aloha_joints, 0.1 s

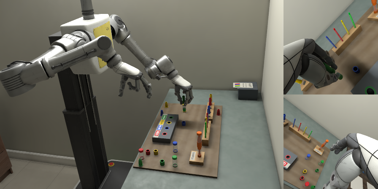R joints -17 87 31 133 -104 73 -142, 408 -387 325, 0 0 -100, 100 0 0, 104, tips 9 -10 133, 26 112 135, 7 113 135, -11 43 71. L joints 35 13 -56 110 6 -91 53, 557 -54 121, 2 0 -100, -96 29 -2, 7, tips 16 -37 134, 26 -61 136, 6 -60 135, -11 -46 60. Torso joints 851. Camera 770 -1354 793, -29 86 -42, 95 28 -10
[0.605, 0.221, -0.976, 1.923, 0.107, -1.589, 0.934, 0.07, 0.016, -0.037, 0.134, 0.026, -0.061, 0.136, 0.006, -0.060, 0.135, -0.011, -0.046, 0.060, -0.298, 1.515, 0.535, 2.316, -1.821, 1.266, -2.470, 1.00, 0.009, -0.010, 0.133, 0.026, 0.112, 0.135, 0.007, 0.113, 0.135, -0.011, 0.043, 0.071, 0.851]

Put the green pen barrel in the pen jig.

[0.589, 0.221, -1.084, 1.992, 0.070, -1.624, 1.005, 0.00, 0.015, -0.047, 0.132, 0.024, -0.055, 0.133, 0.006, -0.058, 0.134, -0.011, -0.046, 0.060, -0.298, 1.515, 0.536, 2.317, -1.822, 1.266, -2.470, 1.00, 0.009, -0.010, 0.133, 0.026, 0.112, 0.135, 0.007, 0.113, 0.135, -0.012, 0.044, 0.072, 0.851]
